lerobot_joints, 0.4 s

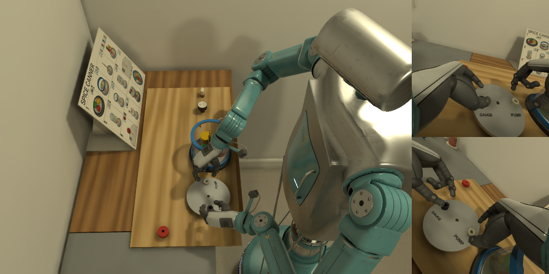R joints 31 41 -65 116 18 -61 55, 388 -103 69, -4 12 -99, 95 31 0, 24, tips 15 19 125, 15 74 125, 6 43 74. L joints 29 35 -86 109 -36 -51 151, 376 8 68, 28 -77 -57, -94 -34 -1, 15, tips 15 -25 123, 16 -67 124, 6 -43 74. Torso joints 438. Base. Camera 385 593 1180, 0 -62 -79, -100 1 -1
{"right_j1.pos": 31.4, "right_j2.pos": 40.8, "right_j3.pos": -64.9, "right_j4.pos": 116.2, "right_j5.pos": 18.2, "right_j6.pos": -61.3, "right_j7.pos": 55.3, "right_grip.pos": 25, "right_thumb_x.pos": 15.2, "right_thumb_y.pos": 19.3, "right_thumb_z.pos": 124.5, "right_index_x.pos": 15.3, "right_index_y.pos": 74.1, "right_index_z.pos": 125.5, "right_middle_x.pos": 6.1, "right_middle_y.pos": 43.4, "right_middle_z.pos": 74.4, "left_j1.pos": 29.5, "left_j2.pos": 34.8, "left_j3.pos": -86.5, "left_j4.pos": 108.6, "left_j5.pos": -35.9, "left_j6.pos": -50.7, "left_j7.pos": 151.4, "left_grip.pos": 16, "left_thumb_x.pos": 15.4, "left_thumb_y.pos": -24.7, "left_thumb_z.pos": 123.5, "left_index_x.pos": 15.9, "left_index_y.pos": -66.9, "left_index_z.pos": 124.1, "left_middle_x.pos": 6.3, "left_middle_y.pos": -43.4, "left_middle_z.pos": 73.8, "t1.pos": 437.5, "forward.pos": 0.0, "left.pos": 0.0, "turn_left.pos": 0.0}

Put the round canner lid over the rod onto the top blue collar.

{"right_j1.pos": 31.7, "right_j2.pos": 41.2, "right_j3.pos": -65.1, "right_j4.pos": 115.9, "right_j5.pos": 19.4, "right_j6.pos": -59.9, "right_j7.pos": 54.0, "right_grip.pos": 23, "right_thumb_x.pos": 15.3, "right_thumb_y.pos": 19.9, "right_thumb_z.pos": 124.5, "right_index_x.pos": 15.3, "right_index_y.pos": 73.3, "right_index_z.pos": 125.5, "right_middle_x.pos": 6.1, "right_middle_y.pos": 43.9, "right_middle_z.pos": 74.5, "left_j1.pos": 29.4, "left_j2.pos": 34.8, "left_j3.pos": -86.6, "left_j4.pos": 108.3, "left_j5.pos": -36.0, "left_j6.pos": -50.1, "left_j7.pos": 151.5, "left_grip.pos": 24, "left_thumb_x.pos": 15.3, "left_thumb_y.pos": -19.9, "left_thumb_z.pos": 124.2, "left_index_x.pos": 15.5, "left_index_y.pos": -72.8, "left_index_z.pos": 125.1, "left_middle_x.pos": 6.2, "left_middle_y.pos": -43.4, "left_middle_z.pos": 74.6, "t1.pos": 437.5, "forward.pos": 0.0, "left.pos": 0.0, "turn_left.pos": 0.0}
